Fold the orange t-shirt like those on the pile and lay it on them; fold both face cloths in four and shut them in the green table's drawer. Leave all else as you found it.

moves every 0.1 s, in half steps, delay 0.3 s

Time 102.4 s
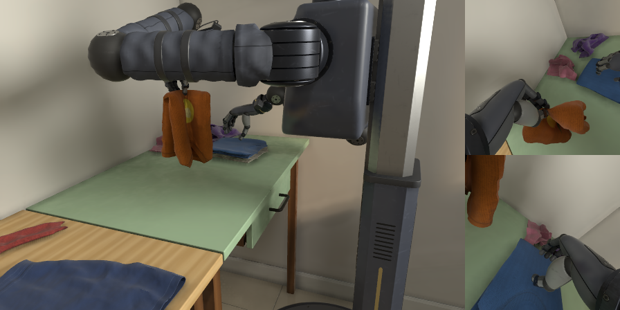C518 R501575555470594516416466542045t515517624i521577625m504577625r487577622l472579609e609573533 L465528510506600497562494422000t513460624i522449626m503446626r487452622l472451609e446500419

L503498501497474499500
L503498501499474498500
L504498500499474498500e506484517
Re501500493 L504498500497476499500
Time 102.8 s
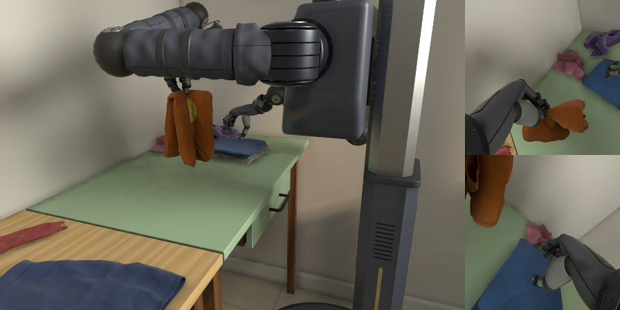C518 R501575555470594516416466543045t515517624i521577625m504577625r487577622l472579609e609573533 L466528510508600496576491436000t512460624i522449626m503446626r487452622l472451609e447498423

L504498500497476499500e506478517
L504498500497474499500e507468514
L504500500496474497500e509462513
L503498501499474498500e511460513
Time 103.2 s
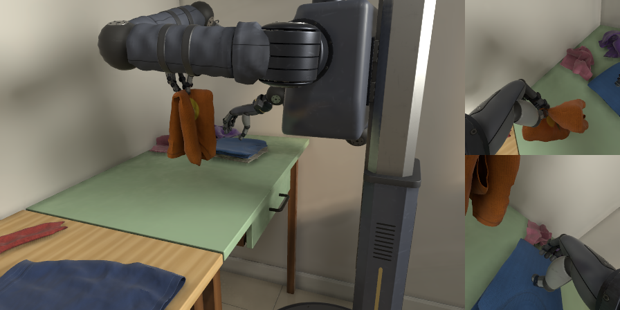C518 R501575555470594516416466543045t515517624i521577625m504577625r487577622l472579609e609573533 L466528510510599497587490452000t512460624i522450626m503446626r487452622l472451609e448495427

L503498501499474498500e512458510
L504498500496476497500e513460513
L504498500496476497500e514462515
L504500500497474499500e516462514
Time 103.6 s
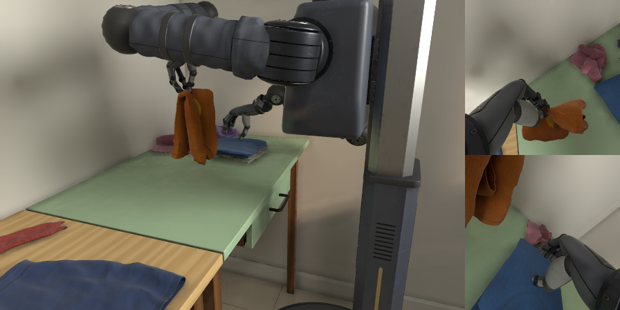C518 R501576555470594516416466543045t515517624i521577625m504577625r487577622l472579609e609573532 L467528510512599498595488470000t512460624i522450626m503446626r487451622l472451609e450487431

L504500500499476498500e515466513
L502498499500484500500
hold
hold
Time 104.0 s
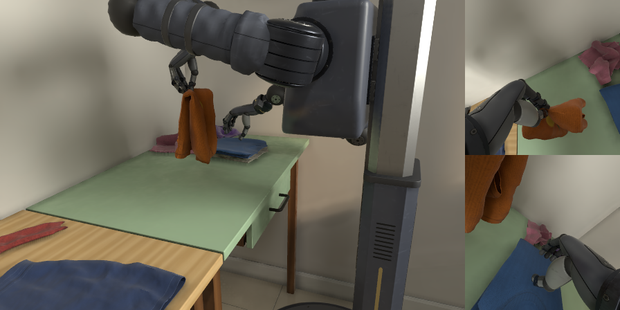C518 R501576555470594516416466543045t515517624i521577625m504577625r487577622l472579609e609573532 L468528510514599498598486489000t512460624i522450626m503446626r487451622l472451609e453479434

hold
hold
hold
hold
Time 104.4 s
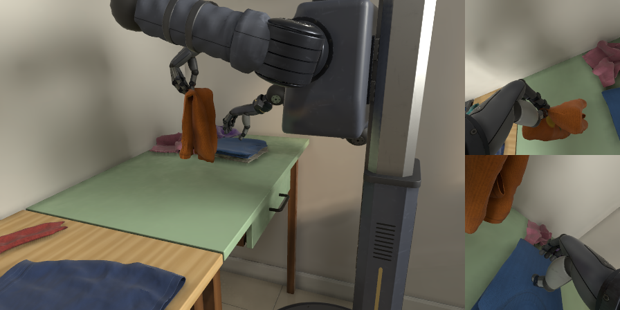C518 R501575555470594516416466542045t515517624i521577625m504577625r487577622l472579609e609572532 L468528510513599499599486493000t511460623i522450626m503446626r487451622l472451609e455476435

hold
hold
B500500494
B500500481
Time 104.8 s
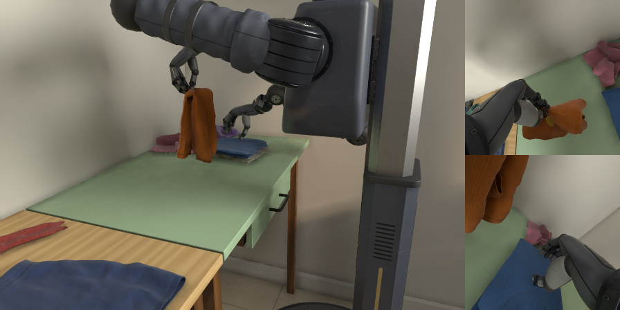C518 R501575555470594516416466543045t515517624i521577625m504577625r487577622l472579609e609572532 L468528510513599499599487493000t511460623i522450626m503446626r487451622l472451609e455476435

L501500502 B500500465
R504500503 B500500451
R504500502499502503500 B500500441
L504498502 B500500434
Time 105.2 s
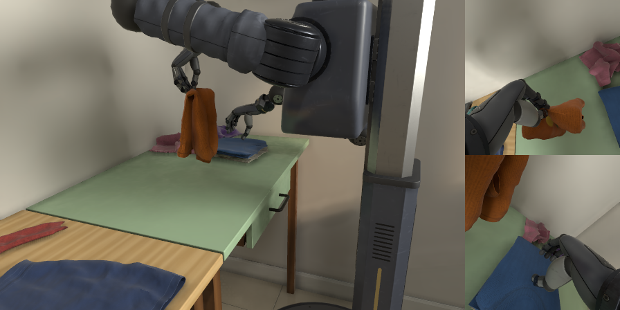C518 R505575557471594517418466546045t515517624i521577625m504577625r487577622l472579609e611573531 L471528514514599499599486490000t511460623i522450626m503446626r487451622l472451609e454476437

R502500499500500500500 B500500430
B500500430
B501500434
B501500441
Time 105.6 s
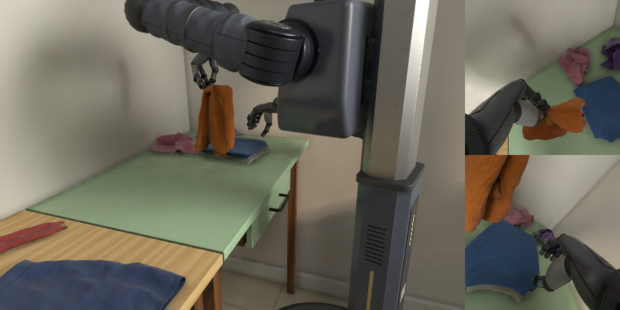C518 R527575567473594522428465561045t515517624i521577625m504577625r487577622l472579609e625573522 L485528531513599496595486472000t512460623i522450626m503446626r487451622l472451609e455477457

B500500451
B500500465
R498498499 B500500480
L497500498
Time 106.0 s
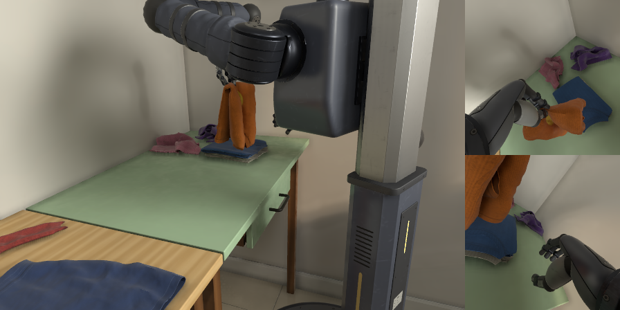C518 R551576572478594527441466573045t515517624i521577625m504577625r487577622l472579609e640572509 L503528546512599494588486454000t512460623i522450626m503446626r487451622l472451609e459476480

R496500499 L494500498
hold
hold
hold
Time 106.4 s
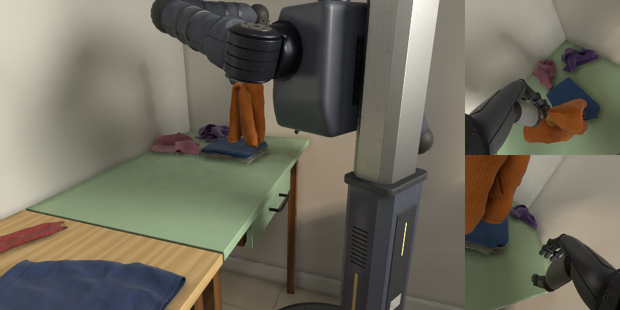C518 R558575573480594528445466576045t515517624i521577625m504577625r487577622l472579609e644572504 L509528549511599493585487449000t512460623i522450626m503446626r487451622l472451609e462476488

hold
hold
hold
hold
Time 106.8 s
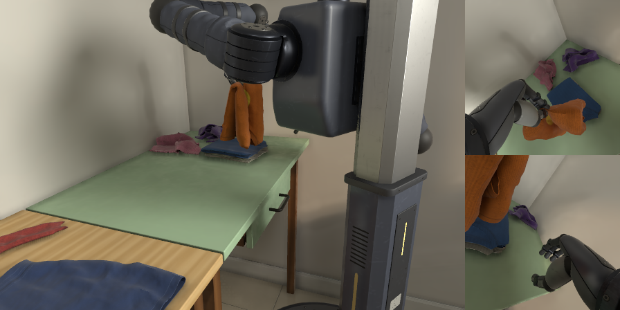C518 R557576573480594528445466576045t515517624i521577625m504577625r487577622l472579609e643573504 L508528548512599493585487449000t512460623i522450626m503446626r487451622l472451609e462476487

hold
hold
hold
hold
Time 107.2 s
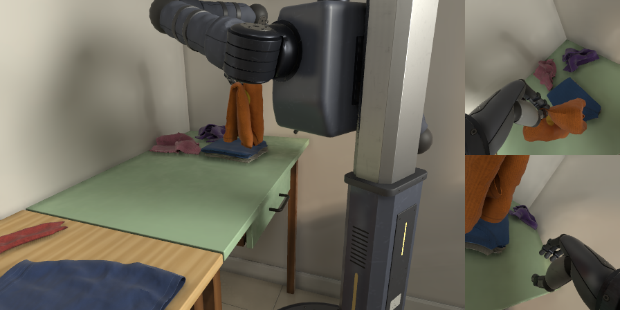C518 R557576573480594528445466576045t515517624i521577625m504577625r487577622l472579609e643573504 L508528548512599493585486449000t512460623i522450626m503446626r487451622l472451609e462476487

hold
hold
hold
hold
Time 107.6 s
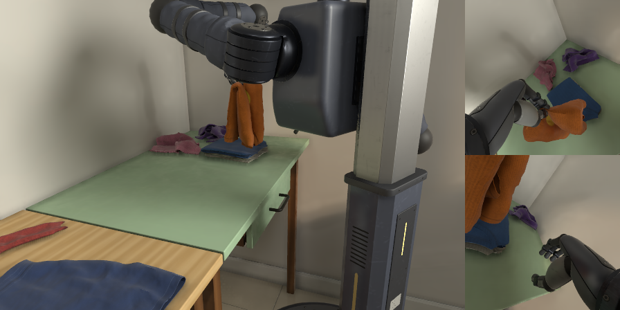C518 R557576573480594528445466576045t515517624i521577625m504577625r487577622l472579609e643573504 L508528548512599493585486449000t512460623i522450626m503446626r487451622l472451609e462476487

hold
hold
hold
hold
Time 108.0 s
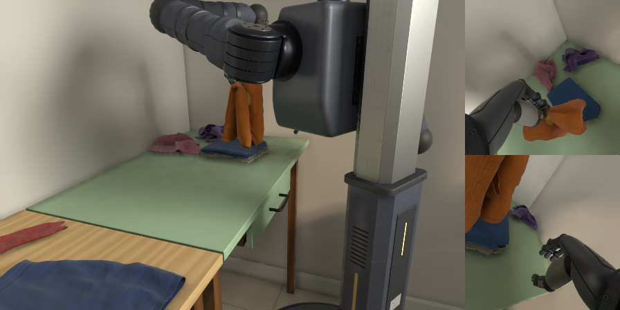C518 R557576573480594528445466576045t515517624i521577625m504577625r487577622l472579609e643573504 L508528548512599493585487449000t512460623i522450626m503446626r487451622l472451609e462476487

hold
hold
hold
hold
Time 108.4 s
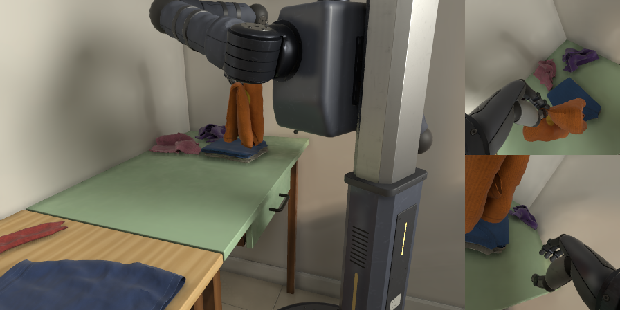C518 R557576573480594528445466576045t515517624i521577625m504577625r487577622l472579609e643573504 L508528548512599493585487449000t512460623i522450626m503446626r487451622l472451609e462476487

hold
hold
hold
hold
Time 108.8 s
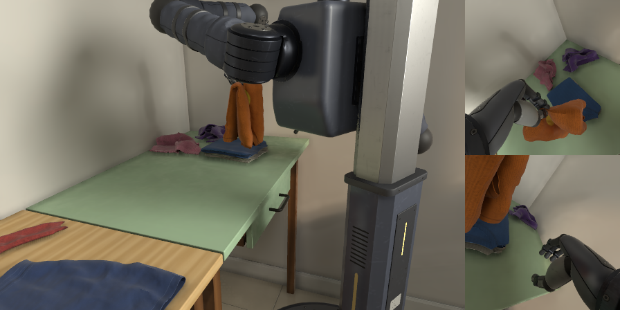C518 R557576573480594528445466576045t515517624i521577625m504577625r487577622l472579609e643573504 L508528548512599493585487449000t512460623i522450626m503446626r487451622l472451609e462476487

hold
hold
hold
hold
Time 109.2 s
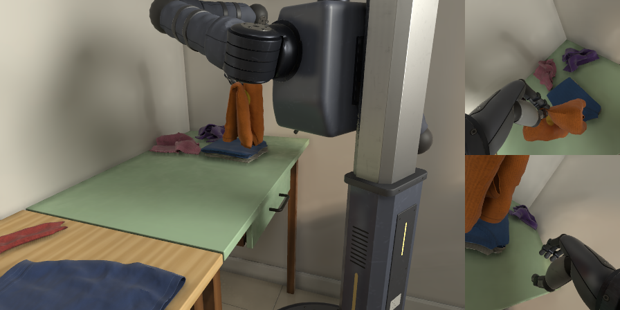C518 R557576573480594528445466576045t515517624i521577625m504577625r487577622l472579609e643573504 L508528548512599493585487449000t512460623i522450626m503446626r487451622l472451609e462476487

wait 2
L514500498498496499500e512486504
L528500496498492496500e524474508
L535498496498490496500e526480512
L535498496498490496500e524492515
L532500497498490496500e524496515
L532500497498490496500e525492513
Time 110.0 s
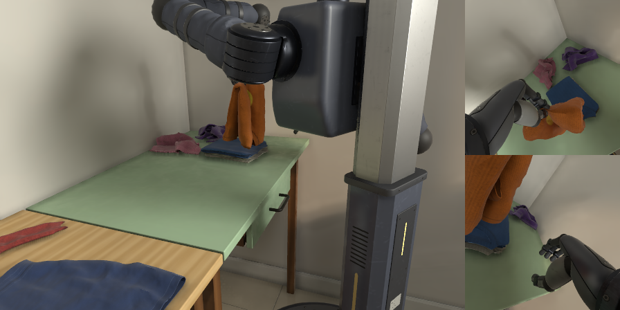C518 R557576573480594528445466576045t515517624i521577625m504577625r487577622l472579609e643573504 L511528548513599493586485452000t512460623i522450626m503446626r487451622l472451609e464474488

L532500497496488495500e526488512
L532500497496490495500
L522506497500494497500
L512512497
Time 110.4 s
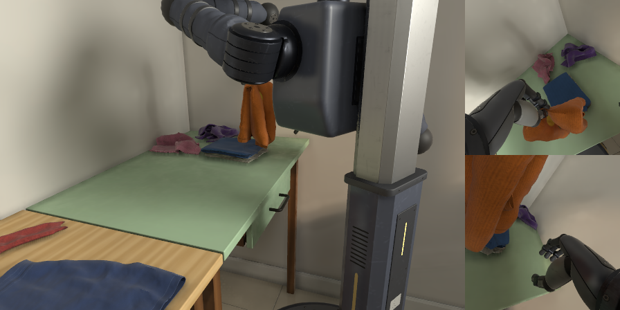C518 R557576573480594528445466576045t515517624i521577625m504577625r487577622l472579609e643573504 L519528547516598493589482459000t512460623i522450626m503446626r487451622l472451609e470472491

L507514498
L508514499500498500500
L508514499
L508514499
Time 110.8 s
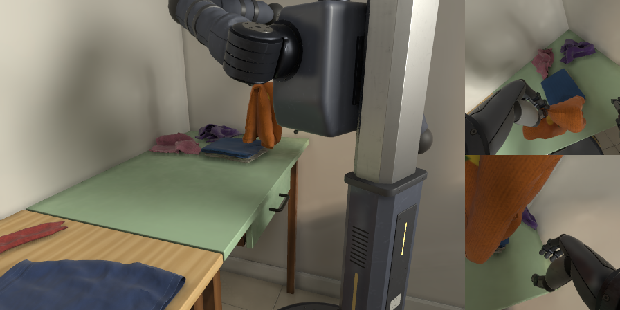C518 R557576573480594528445466576045t515517624i521577625m504577625r487577622l472579609e643573504 L524529547519598492591480464000t512460623i522450626m503446626r487451622l472451609e473472493

L504516498
L500516500
L498516499
L498514499
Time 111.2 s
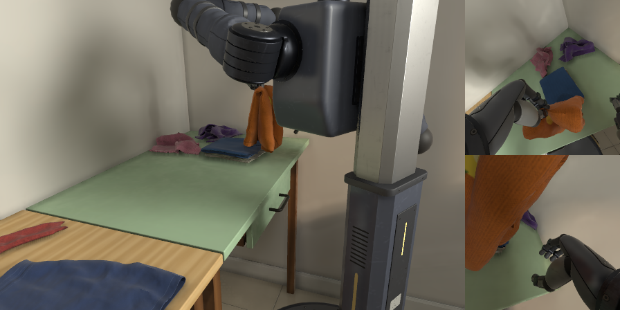C518 R557576573480594528445466576045t515517624i521577625m504577625r487577622l472579609e643573504 L526532547519598493591480465000t512460623i522450626m503446626r487451622l472451609e474473495

L500514500
L499514502
L488510506500498497500
L479506512498498496500
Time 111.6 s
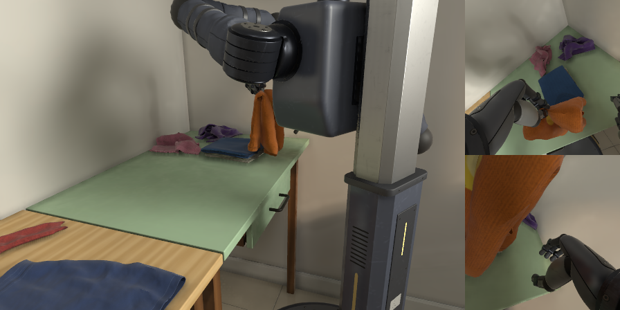C518 R557576573480594528445466576045t515517624i521577625m504577625r487577622l472579609e643573504 L526536546519598493591480465000t512460623i522450625m503446626r487451622l472451609e474475495

L475502514498500496500e490490490
L474502515
L475500514500500497500
L475502514
